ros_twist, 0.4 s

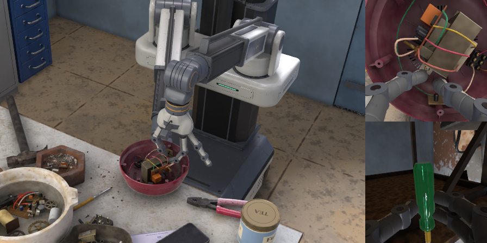R 725 195 667, 83 55 1, -55 84 -1, 14, tips 0 -16 145, 12 15 145, -12 14 146. L 723 205 833, 5 -3 -100, 8 -100 3, 54, tips 0 17 145, 12 -6 145, -12 -102 130. Camera 1684 701 1753, -72 -35 -60, -48 88 6

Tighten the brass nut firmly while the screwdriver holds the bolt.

right_twist: {linear: {x: 0.000, y: 0.000, z: 0.000}, angular: {x: 0.00, y: 0.00, z: 0.00}}
right_gripper: {position: 0.000}
right_thumb: {thumb_x: 0.000, thumb_y: 0.000, thumb_z: 0.000}
right_index: {index_x: 0.000, index_y: 0.000, index_z: 0.000}
right_middle: {middle_x: 0.000, middle_y: -0.004, middle_z: -0.001}
left_twist: {linear: {x: 0.004, y: 0.002, z: -0.013}, angular: {x: 0.02, y: 0.01, z: -0.02}}
left_gripper: {position: 0.053}
left_thumb: {thumb_x: 0.000, thumb_y: 0.000, thumb_z: 0.000}
left_index: {index_x: 0.000, index_y: 0.000, index_z: 0.000}
left_middle: {middle_x: 0.000, middle_y: 0.000, middle_z: 0.000}
